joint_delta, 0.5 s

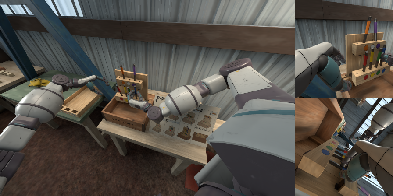R joints 87 64 -119 128 -45 -67 27, 635 -263 252, 89 -45 2, 45 89 -3, 8, tips 22 43 153, 30 72 155, 6 72 154. L joints 73 19 -56 59 114 -60 -34, 810 -77 259, -30 -56 -77, -53 77 -36, 69, tips 21 -13 153, 30 -102 154, 6 -103 154. Torso joints 551. Base. Head -32 44. Camera 122 -44 735, 61 -38 -69, -53 -85 0

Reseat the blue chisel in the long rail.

R497501499498493499518492t500506499i500495499m500498499 L500500500501500500500501t500500500i500500500m500499500 B500500500
